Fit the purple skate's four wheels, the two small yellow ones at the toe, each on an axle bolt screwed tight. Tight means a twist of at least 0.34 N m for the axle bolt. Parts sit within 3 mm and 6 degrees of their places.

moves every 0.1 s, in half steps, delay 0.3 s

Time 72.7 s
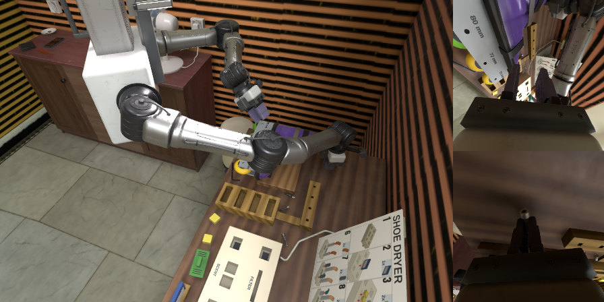C545 R594712433496600503501503400006e525649395 L528661448555571456555429455030e498628550

R462426505535400507500
R448434504540402504500
R436444503544404498500
R423452504546406497500
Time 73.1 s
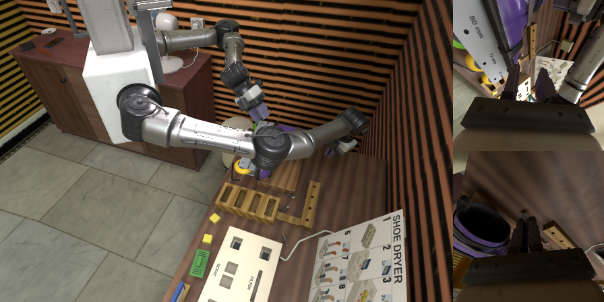C545 R591693433483597514561522424006e526641391 L528661448555571456555429455030e498628550

R412458505551408494500
R408460506553410492500
R404464507554414490500
R399468510554422489500
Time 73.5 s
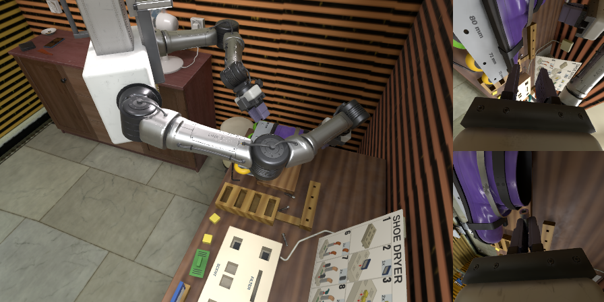C545 R578681434469591526593535490006e523640379 L528661448555571456555429455030e498628550

R395476518548438489500
R396486522539452491500
R409496525526470494500
R426502525515484497500
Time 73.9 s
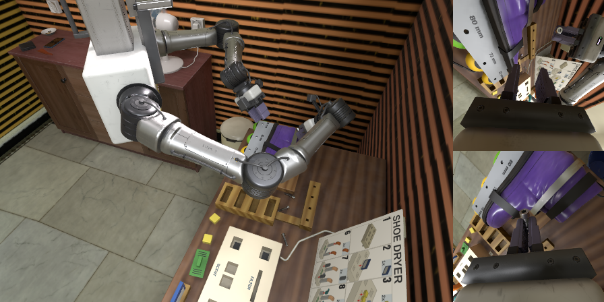C545 R558673436456582536580518557006e517645366 L528661448555571456555429455030e498628550

R448504520506492499500
R468504513
R486502507
hold
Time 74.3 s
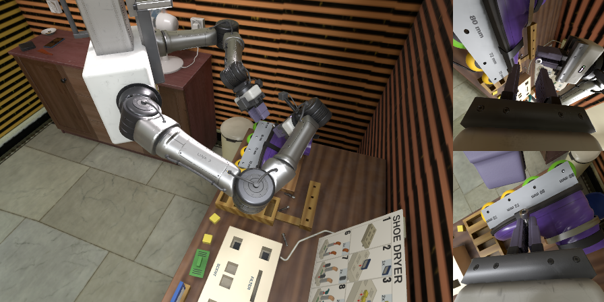C545 R539671440451577541564500577006e511649359 L528661448555571456555429455030e498628550

hold
hold
L503506497500500500492
L508512492
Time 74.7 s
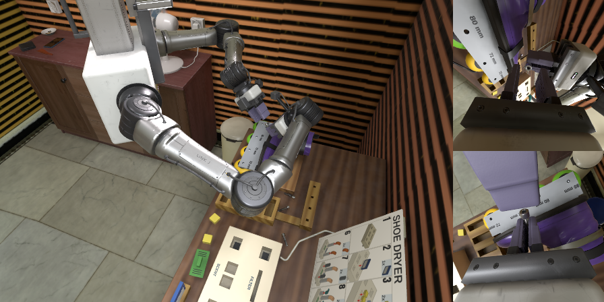C545 R535671442450576541563500578006e511650358 L528661448555571456555429455030e498628550

L515518487
L518520486
L515518489
L508512494
L503506497
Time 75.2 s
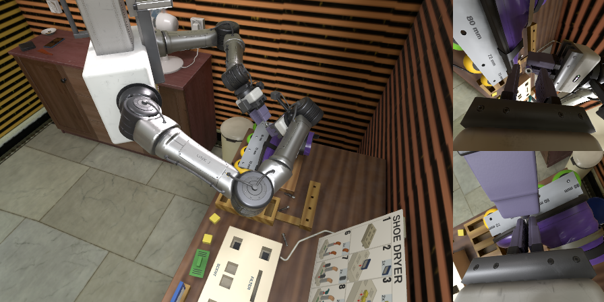C545 R535672442450576541563500578006e511650358 L530663446555571456555429456030e498629548

Le500496498
hold
hold
L500500500500500500485
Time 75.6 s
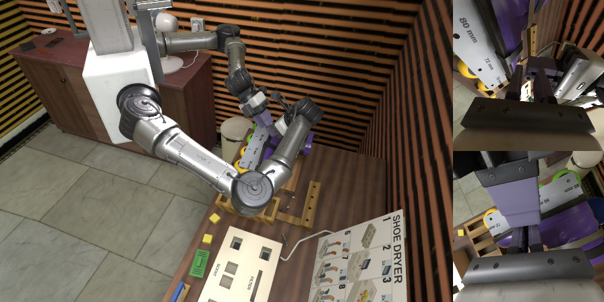C545 R535672442450576541563500578006e511650358 L532666445555571456555429455022e499631547

hold
hold
hold
hold
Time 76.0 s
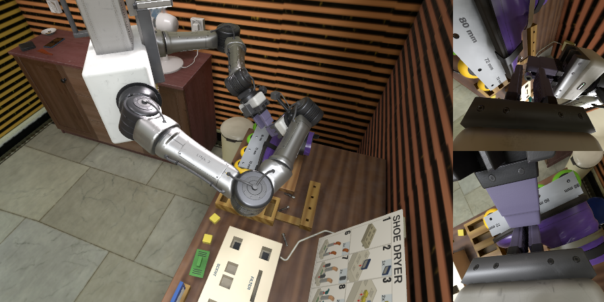C545 R535672442450576541563500578006e511650358 L532666445555571456555429456022e499630547

hold
hold
hold
R498500500500500500522
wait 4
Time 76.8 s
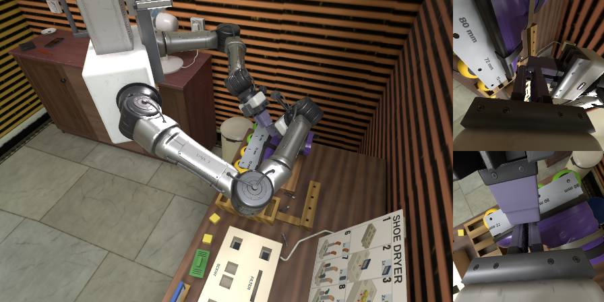C545 R535671442450576541563500578006e511650358 L532666445555571456555429455012e499630547

hold
hold
hold
R503498497 L499502504501500502500
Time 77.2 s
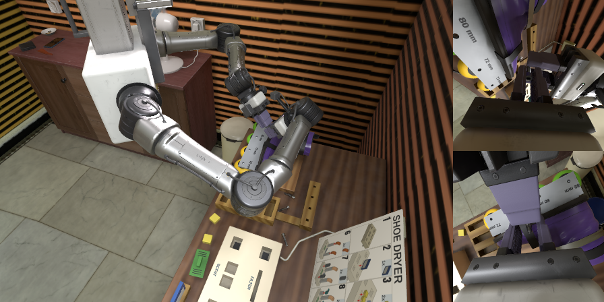C545 R535671442450576541563500578028e511650358 L532666445555571456555429456012e499630547

R508494492498504501500 L497506512503502505500
R515494481491512502500 L499514529508502510500
R518502467481522504500 L500520549516500518500
R522516450468536507500 L503526571524500528500
R526530434457554508500 L503528587532502539500
